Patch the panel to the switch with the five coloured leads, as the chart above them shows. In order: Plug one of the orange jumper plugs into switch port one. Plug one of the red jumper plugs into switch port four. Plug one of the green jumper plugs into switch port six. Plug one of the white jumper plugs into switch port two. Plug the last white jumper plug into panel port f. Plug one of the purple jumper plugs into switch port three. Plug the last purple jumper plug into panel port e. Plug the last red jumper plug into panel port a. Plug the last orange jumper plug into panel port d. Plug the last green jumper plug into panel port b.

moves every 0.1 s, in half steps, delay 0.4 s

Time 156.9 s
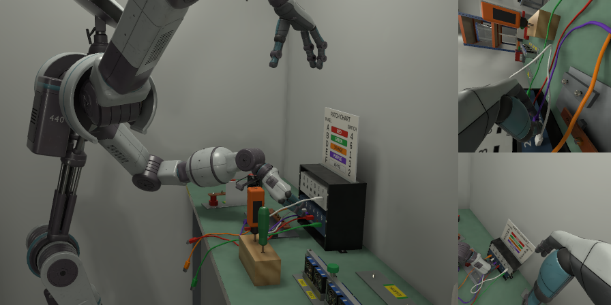C511 R545502593500600500586500552119t521486652i530630654m506630655e480460473 L563626647574566512481504598002t524458653i524424655m509446589e424613718

Lt505461481i508540479
Li508540479m500500496
Lm500500496
Lm500500496
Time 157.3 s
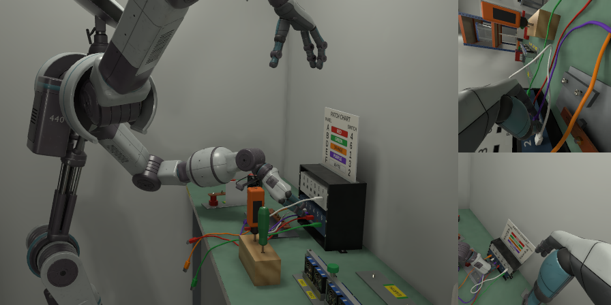C511 R545502593500600500586500552119t521486652i530630654m506630655e480460473 L563626648574566512481504598000t522455653i524426655m509446592e424613718

Lm500500496
L500500500
L508500503m500500496
L516500507
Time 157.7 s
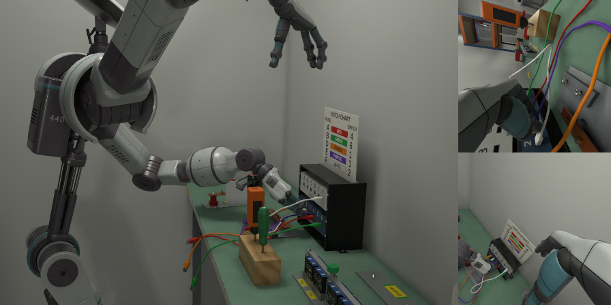C511 R545502593500600500586500552119t521486652i530630654m506630655e480460473 L563626648574566512481504598000t522454652i524427655m509446587e424612718

L523500508502500499500m500499497
L528502510
L526502511
L522504513t504462481m500499499
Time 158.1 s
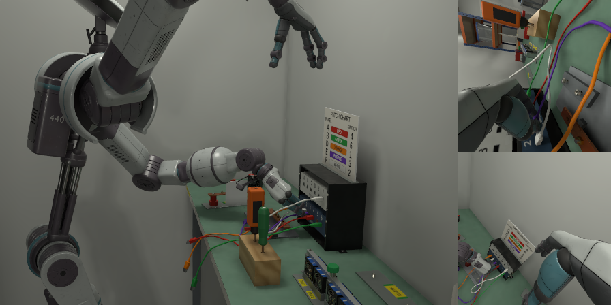C511 R545502593500600500586500552119t521486652i530630654m506630655e480460473 L563626648574567512481504598000t523454652i524427655m509446583e424612718

hold
L522504511
L513504506
L503504503
